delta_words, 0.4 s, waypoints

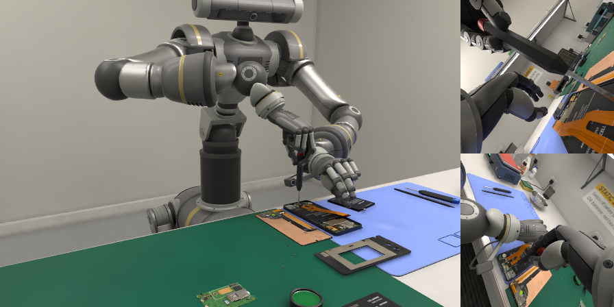R 144 186 735, 7 100 -3, 86 -8 -50, 3, tips 14 32 104, 21 47 106, 5 47 105, -9 36 48, -18 34 44. L 226 242 657, 30 57 -76, 14 76 63, 19, tips 13 -24 104, 20 -55 105, 6 -55 105, -8 -34 56, -18 -32 50. Camera 298, 0 23 97, 100 0 0

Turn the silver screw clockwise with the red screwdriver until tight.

R right 0 ccw 4 close 3t500505498i498495498m500497499r501499500l500500500 L right 0 open 1t500501500i501500500m500500500r500500500l500500500
